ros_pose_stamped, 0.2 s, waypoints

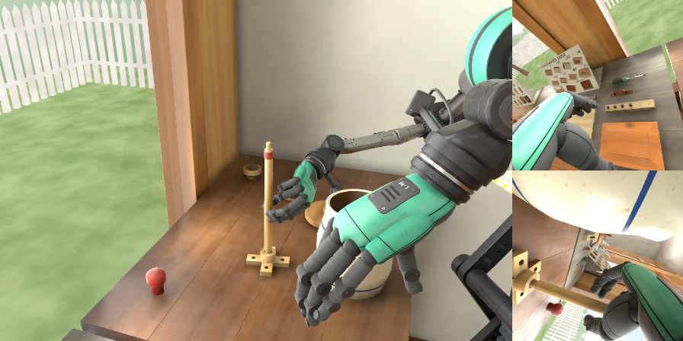R 526 -230 144, 92 4 -39, -2 100 5, 33, tips 15 22 124, 24 70 125, 6 70 125, -10 42 57, -22 41 52. L 539 280 340, 0 0 -100, -100 0 0, 96, tips 15 12 123, 21 -106 124, 4 -106 125, -13 -107 122, -28 -104 102. Base. Camera 710 626 652, -16 -89 -42, -98 18 -1
right_pose: {position: {x: 0.5258, y: -0.2300, z: 0.1438}, orientation: {x: 0.004, y: 0.835, z: 0.027, w: 0.550}}
right_gripper: {position: 0.0328}
right_thumb: {thumb_x: 0.0150, thumb_y: 0.0225, thumb_z: 0.1244}
right_index: {index_x: 0.0244, index_y: 0.0703, index_z: 0.1255}
right_middle: {middle_x: 0.0063, middle_y: 0.0702, middle_z: 0.1251}
right_ring: {ring_x: -0.0096, ring_y: 0.0424, ring_z: 0.0573}
right_little: {little_x: -0.0222, little_y: 0.0407, little_z: 0.0517}
left_pose: {position: {x: 0.5389, y: 0.2797, z: 0.3396}, orientation: {x: 0.707, y: -0.707, z: 0.000, w: 0.001}}
left_gripper: {position: 0.0960}
left_thumb: {thumb_x: 0.0151, thumb_y: 0.0120, thumb_z: 0.1231}
left_index: {index_x: 0.0211, index_y: -0.1057, index_z: 0.1242}
left_middle: {middle_x: 0.0040, middle_y: -0.1062, middle_z: 0.1253}
left_ring: {ring_x: -0.0125, ring_y: -0.1069, ring_z: 0.1215}
left_little: {little_x: -0.0281, little_y: -0.1044, little_z: 0.1022}
base: {forward: 0.0000, left: 0.0000, turn_left: 0.000}

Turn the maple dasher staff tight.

right_pose: {position: {x: 0.5253, y: -0.2300, z: 0.1697}, orientation: {x: -0.003, y: 0.835, z: 0.031, w: 0.549}}
right_gripper: {position: 0.0597}
right_thumb: {thumb_x: 0.0149, thumb_y: 0.0089, thumb_z: 0.1244}
right_index: {index_x: 0.0234, index_y: 0.0838, index_z: 0.1255}
right_middle: {middle_x: 0.0063, middle_y: 0.0847, middle_z: 0.1251}
right_ring: {ring_x: -0.0096, ring_y: 0.0408, ring_z: 0.0626}
right_little: {little_x: -0.0216, little_y: 0.0399, little_z: 0.0567}
left_pose: {position: {x: 0.5390, y: 0.2797, z: 0.3395}, orientation: {x: 0.707, y: -0.707, z: 0.000, w: 0.000}}
base: {forward: 0.0001, left: 0.0002, turn_left: 0.000}
